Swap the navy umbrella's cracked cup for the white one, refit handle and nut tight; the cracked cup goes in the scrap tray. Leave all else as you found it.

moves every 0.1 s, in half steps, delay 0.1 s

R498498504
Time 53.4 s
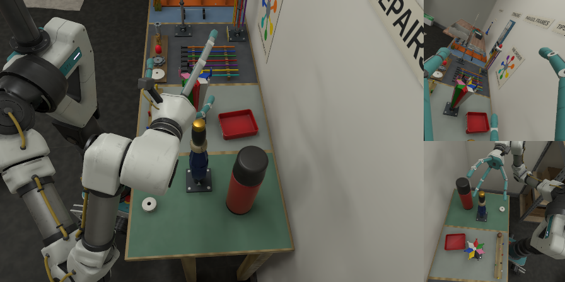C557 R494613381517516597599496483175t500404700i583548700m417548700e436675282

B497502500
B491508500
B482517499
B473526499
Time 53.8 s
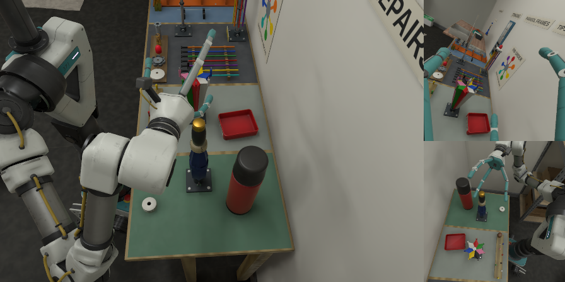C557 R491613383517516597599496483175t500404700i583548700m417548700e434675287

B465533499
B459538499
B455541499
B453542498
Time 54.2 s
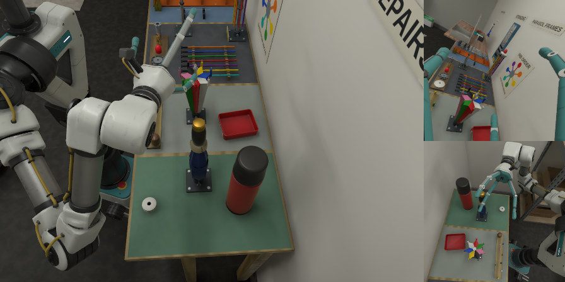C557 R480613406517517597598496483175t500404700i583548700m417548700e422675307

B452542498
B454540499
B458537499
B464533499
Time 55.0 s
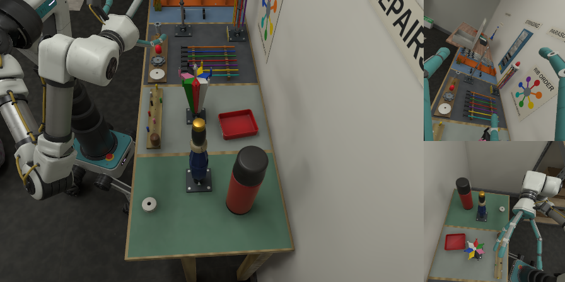C557 R459613440518517597598496482175t500404700i583548700m417548700e399675341

hold
hold
hold
hold
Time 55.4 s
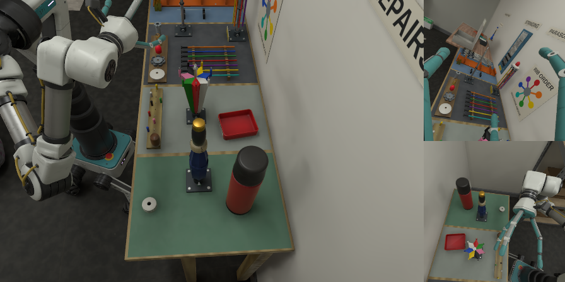C557 R459613437518516597598496482175t500404700i583548700m417548700e399675340

hold
hold
hold
hold
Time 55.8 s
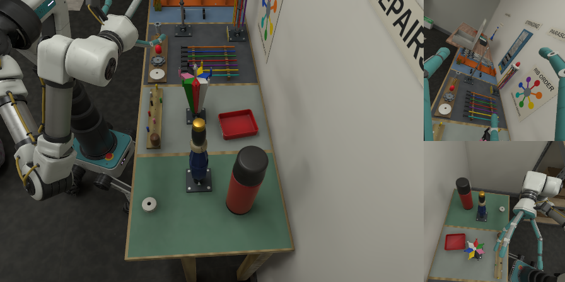C557 R459613439518516597598496482175t500404700i583548700m417548700e400675341

hold
R507498499497502505500t500504500i496498500m504498500
R516496494493506511500t500510500i492495500m509495500
R537494485487514521500t500512500i490494500m510494500
R555494473481522531500t500511500i490495500m509495500
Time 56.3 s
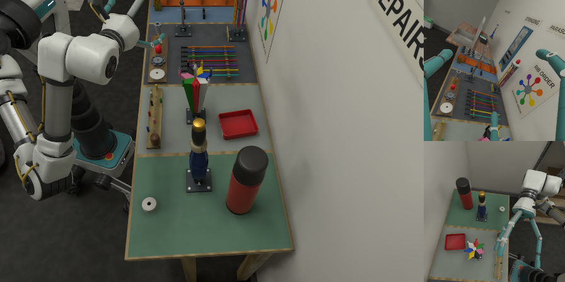C557 R462613437520521596598501479159t500414700i575543700m426543700e401671339

R575494459475532542500t500511500i490495500m509495500
R585494446472540551500t500511500i491495500m509495500
R590496433473548556500t500511500i491494500m509495500
R587498426475554557500t500511500i491494500m509494500
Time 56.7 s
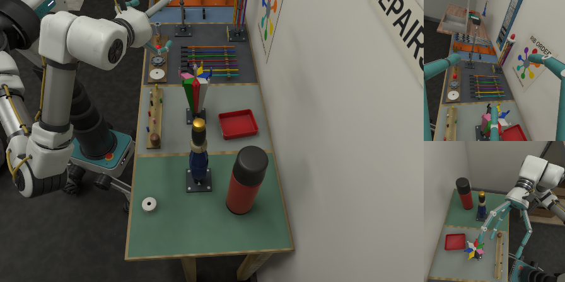C557 R477614428530542586587523458131t500429700i562536700m437536700e405654335

R582502420475558557500t500511500i491494500m510494500
R573506416476560556500t500511500i490495500m510494500
R567510414478562555500t500511500i490495500m510495500
R560514412479564553500t500511500i490495500m510495500
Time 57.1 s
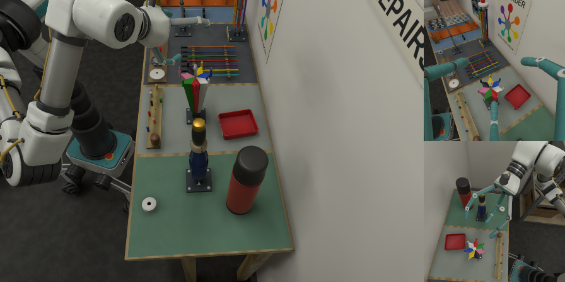C557 R491617411538565566556541428102t500444700i550529700m450529700e409637335

R550516410478566552500t500511500i490494500m510494500
R541520412478566549500t500512500i490494500m510494500e510426510
R531520412477568547500t500511500i490494500m510494500e495414504
R524520410476568546500t500505499i493496499m507496499e486398501
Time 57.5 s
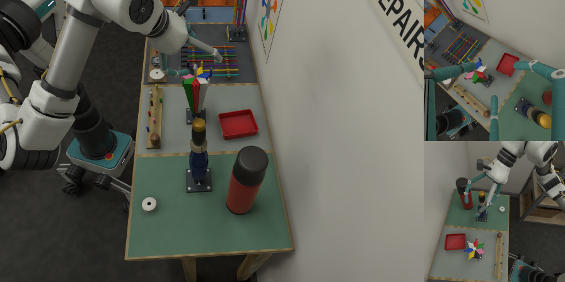C557 R499622394536583542510541409072t500459700i537522700m463522700e411624337

R515518408473568543500t500519496i476486494m524486494e477390506
R507516408473566540500t500501500i498499500m502499500e480392514
R498512416474562534500t500497501e484406518
R494508427474556529500e491418523
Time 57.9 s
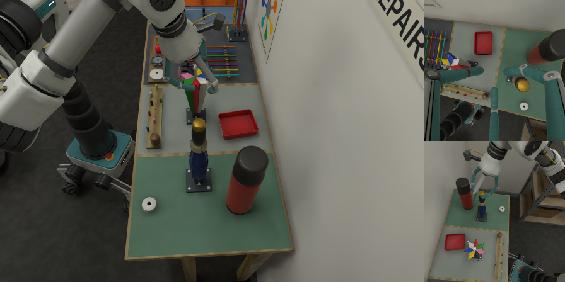C557 R501627376524596516465524410056t500464699i529517699m471517699e409605339

R490504441478548523500e493432524
R489500452480540519500e496444524
R489496462483530514500e498458520
R491496474486520509500e499470514
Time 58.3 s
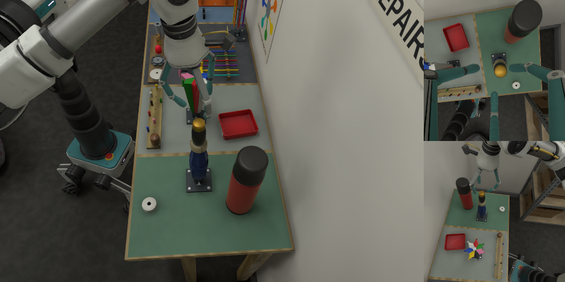C557 R498628365514599500441508420062t500462699i532519699m468519699e408594343

hold
R496498495497504503500
hold
hold
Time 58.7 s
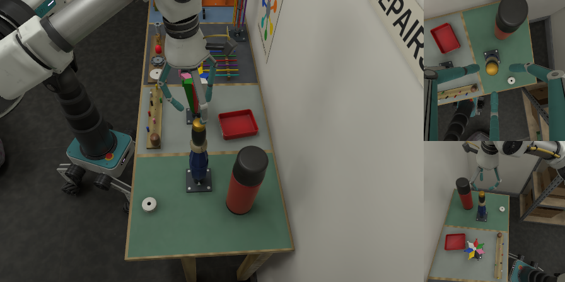C557 R498627362511599496437504422062t500462699i532519699m468519699e408591344

R498498504
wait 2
R498496504
R498496507
hold
R498496507
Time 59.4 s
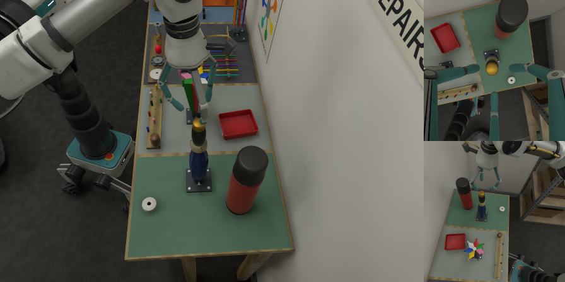C557 R498627363511599496437504422062t500462699i532519699m468519699e408591344

hold
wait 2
R498504504501506502500t500504500i497498500m503498500
R501514504502512506500t500510498i488493497m512493497e504494507
R505534506506522511500t500501500i499499500m502499500e509490514
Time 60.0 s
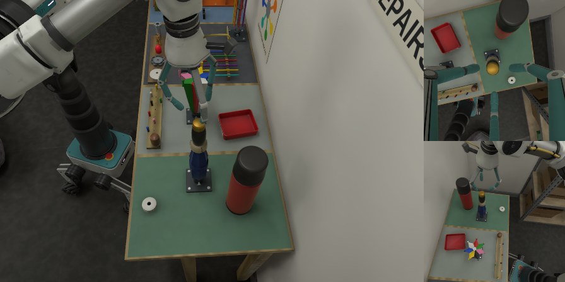C557 R498628363511599496436504424058t500465699i531518699m469518699e408591345

R509550505507528515500t500508499i491494498m509495498e512490518
R508562504506528513500t500497501i504502501m496502501e513490515
R504564502505524512500i503502501m497502501e505488512
R500554503502516506500e503496503
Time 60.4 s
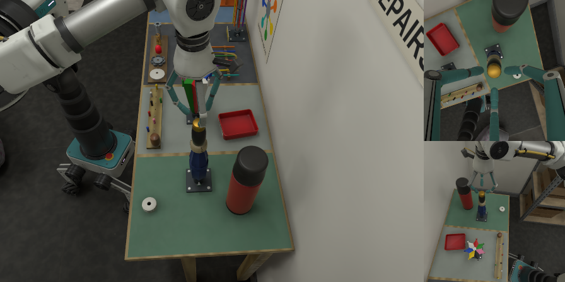C557 R499637364502600499425501434047t500469699i525515698m475515698e410589348

R497538503e500502497
R497520503
R498508501500500500500
hold
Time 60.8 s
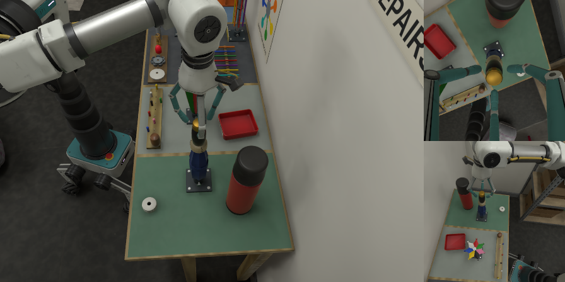C557 R499644363500600500421500438054t500466699i529517699m471517699e409588347

hold
hold
hold
Rt500505500i495497500m505497500
R498496504500498500500t500511500i490494500m509494500
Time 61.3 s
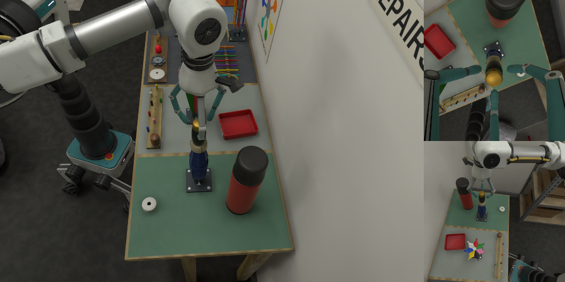C557 R499644363500600500421500438054t500467699i529517699m472517699e409589347

R498498504500496500500t500511500i490494500m510494500
Rt500511500i490494500m510495500
R498498504500496500500t500506499i492495498m508495498
Rt500515495i480488492m520489492
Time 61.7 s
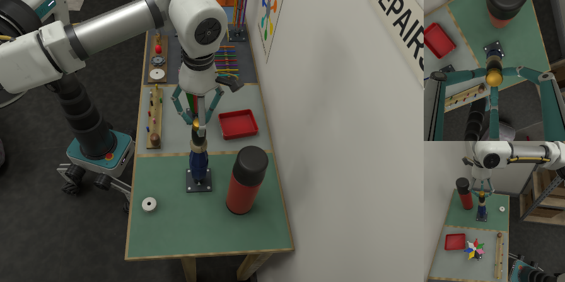C557 R499644364500600500422500437029t500479700i518510700m482510700e410589347

R497498503500496500500t500525490i467481484m532482484
Rt500527489i465480483m534481483
R497496503500496500500
R497496503500494500500t500525490
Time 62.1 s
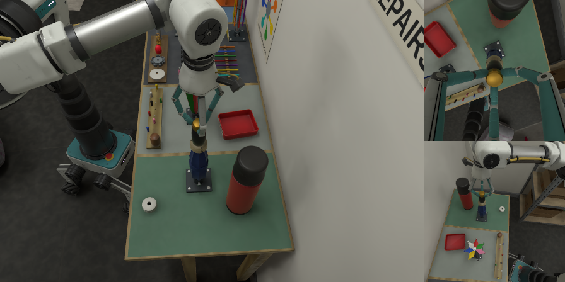C557 R499644364500600500424500435025t500481698i517509699m483509699e410589347

R497494503500486500500
R497494503499474498500
R497496503499454498500
R497496503500432500500
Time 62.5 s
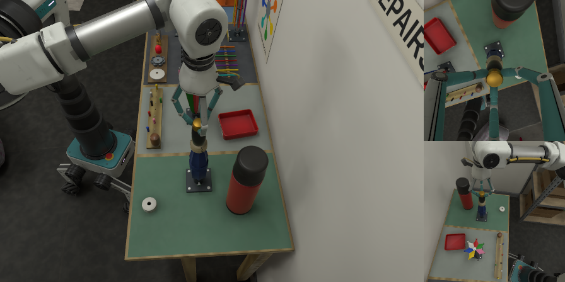C557 R499644364500600500431500428025t500481698i517510699m483509699e410590347

R497494503500406500500m535483483e507514496
R497494503500386500500
R497494503500374500500
R497496503500370500500
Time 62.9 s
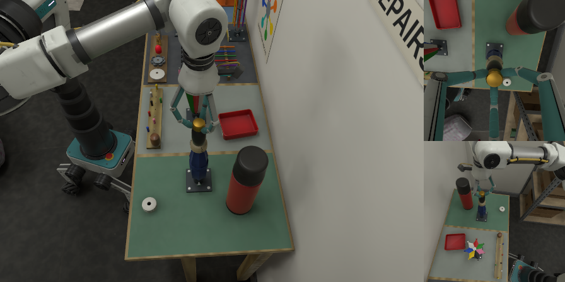C557 R499644364500600500481500402025t500482698i517510699m483509699e410593346

R498494501500368500500e507518496
R498494501500366500500
R497494503500366500500
R500494503500366500500
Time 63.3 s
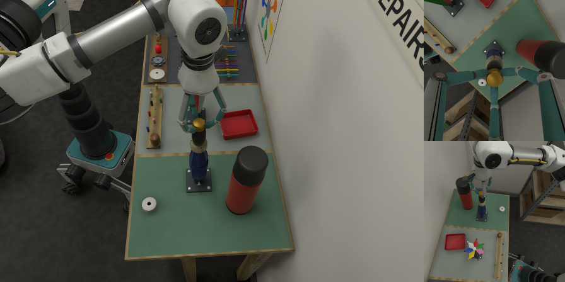C557 R499644364500600500556500417025t500482698i517509699m484509699e411596345

R500496503500368500500t500524491i465481483e510516500
R498494504500368500500e503496503
R498494504498366501500e501494504
R498494504500366500500
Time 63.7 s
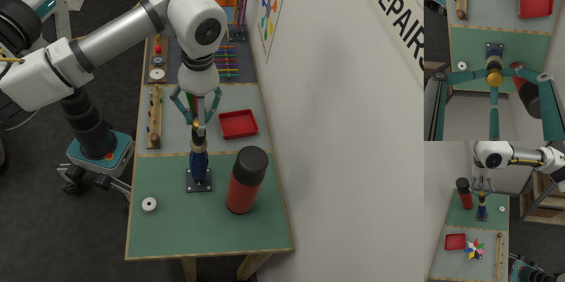C557 R499644364500600500598500482025t500481698i517509699m484509699e412597345

R498496504500366500500e506508501
R498496504500366500500e503496503
R498494504498366501500
R498494504498366501500e503502503
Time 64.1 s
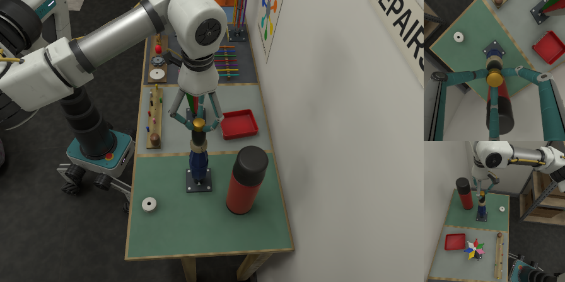C557 R499644364500600500581500558025t500482698i517510699m483509699e412597345

R498496504500366500500
R498494504500366500500e498498501
R497494503500368500500e498496501
R497494505499368498500i464481482m535483483
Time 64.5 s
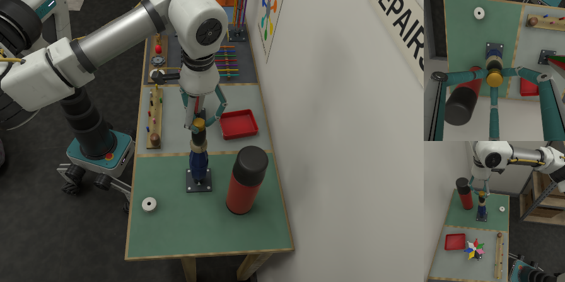C557 R499644363500600501515499599025t500482698i517510699m483509699e412597345

R497496505499366498500e506510498
R497494503499366498500e503500500
R497494503498366501500e501494504
R497494503498366501500
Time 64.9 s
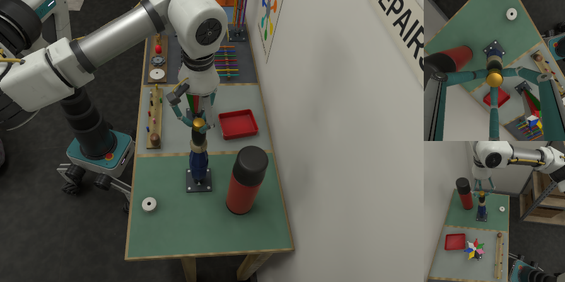C557 R499644364500600500440500580025t500482698i517510699m483509699e412597345

R497494503500366500500e504510499
R497494503500366500500
R497494503499368498500i465481483m536484483
R497496503499374498500e505518496
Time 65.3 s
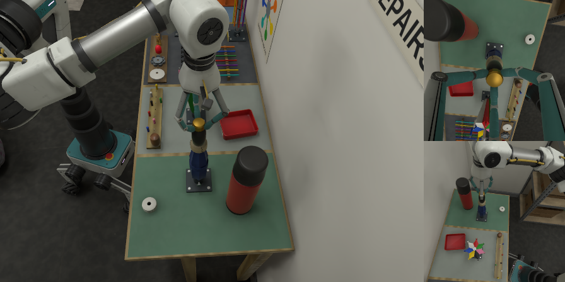C557 R499644364500600500401500512025t500482698i516510699m483509699e413599345

R497494503500412500500
R497494503500454500500
R497496503500484500500
hold
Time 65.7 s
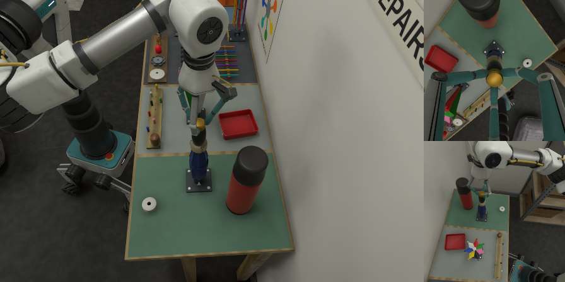C557 R499644364500600500406500465025t500482698i517510699m483509699e413600345

hold
hold
R497496503500504500500t500512496i481490493m519492493
R497496503500506500500t500499500i500500501m500500501
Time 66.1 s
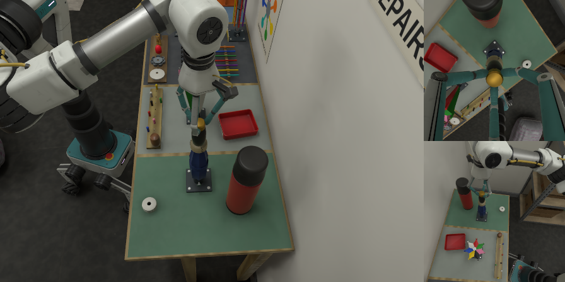C557 R499644364500600500407500464026t500481698i517510699m483509699e413600344

R497496503500508500500i501501500m499500500
R497496503500514500500t500499500i501501500m499501500
R498498504500540500500t500499499i501501499m499501499
R498498504499570498500t500498500i501502500m498501500e496490501
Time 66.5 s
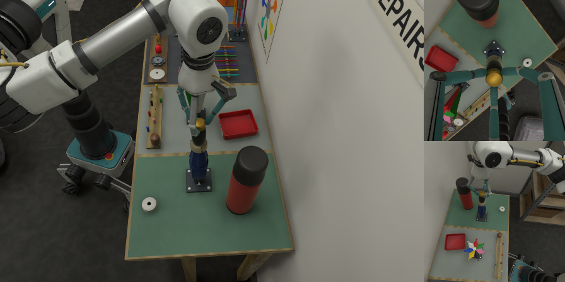C557 R499644364500600500404500474031t500478698i519510699m481511699e413600345

R498498504499602498500t500493501i506504500m494503500
R497496503500622500500t500493501
R497496503500634500500t500496501m496503500e495486504
R500498503500638500500
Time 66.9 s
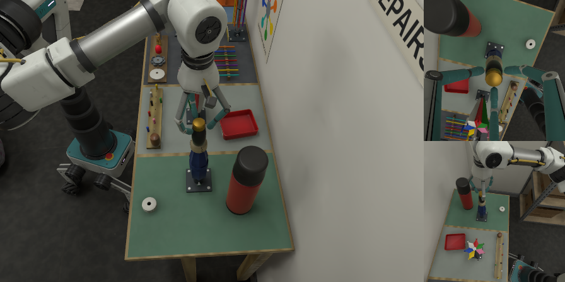C557 R499644364500600500408500539044t500471699i525514699m475514699e412597345

R498498504500640500500
R497496505500640500500e495484504
R498498504500640500500t500499500
R500496503500640500500e495480507
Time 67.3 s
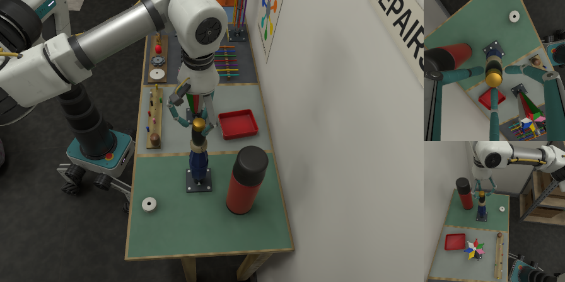C557 R499644364500600500468500595045t500471699i525515699m475514699e411594345

R498498504500640500500
R497498503500640500500e495480507
R497498503500638500500
R498496504500638500500e495478509
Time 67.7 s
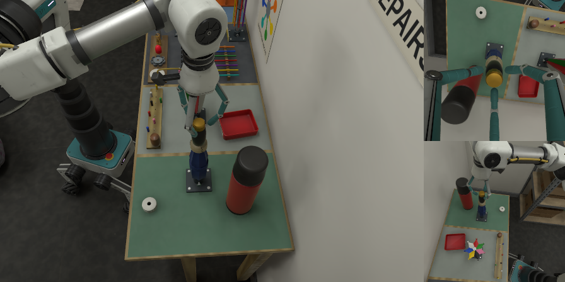C557 R499644364500600500548500587046t500470699i525515699m475514699e410591347

R498496504500640500500
R498496504500640500500
R498496504500640500500e495480509
R500498503500640500500
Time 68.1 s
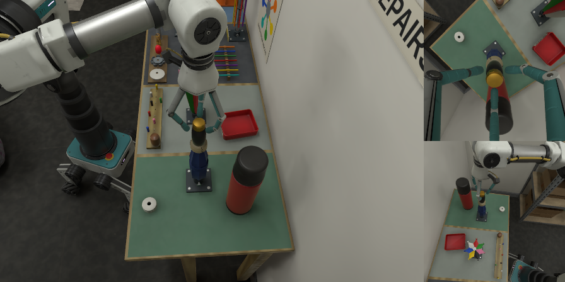C557 R499644364500600500597500523046t500470699i525515699m475514699e409587348

R498496501500640500500e496476514
R497496503500640500500
R497496503500640500500e494474515
R498498504500638500500
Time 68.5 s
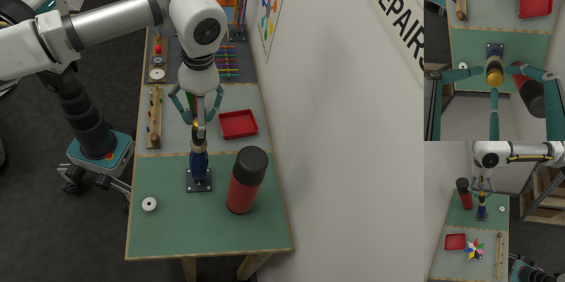C557 R499644364500600500582500443046t500470699i525515699m475514699e408582351

R498498504499638498500
R500498503499640498500e497474518
R498498501500640500500
R498496501500640500500e500472526
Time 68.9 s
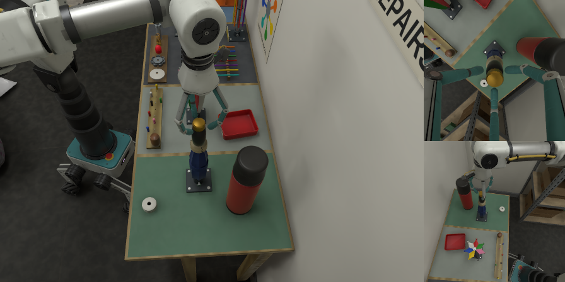C557 R499644364500600500513500401046t500470699i525515699m475514699e407577354

R498496504500640500500e500488513
R498496504500640500500
R498496504500640500500
R497498503500632500500
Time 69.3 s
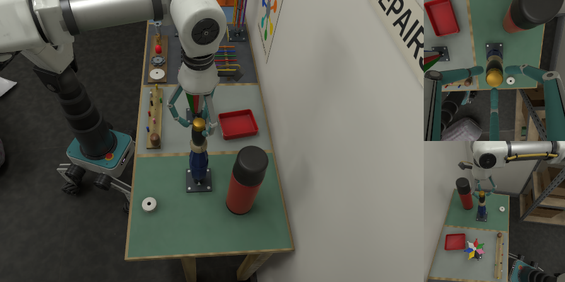C557 R499644364500600500435500424046t500470699i525515699m475514699e407574357

R497498503500592500500
R497498503500548500500
hold
hold
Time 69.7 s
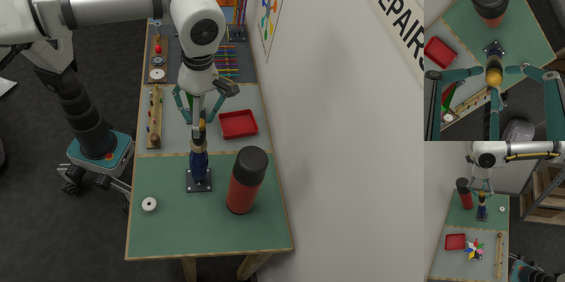C557 R499644364500600501410500456046t500470699i525515699m475514699e406572358

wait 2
R498496504499498498500t500505500i496497500m504498500
R500496503499494498500t500511500i491495500m509495500
R500496503500492500500t500512500i490494500m509494500
R500498503500492500500t500503499i496498499m504498499
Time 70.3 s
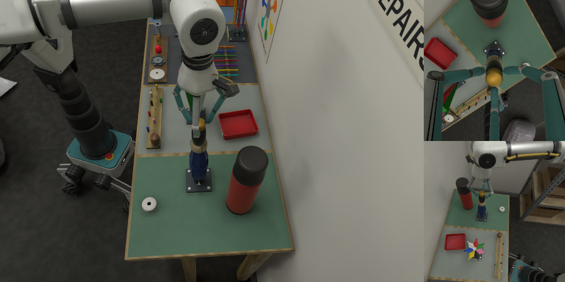C557 R499644364501600500411501455031t500478699i519511699m481511699e406572358

R498498504498492501500t500508497i489494496m511494496
R498498504500486500500t500516494i480488492m520489492e504502502
R498498504500466500500t500519494i477486491m524486491
R498496504500438500500m523487491
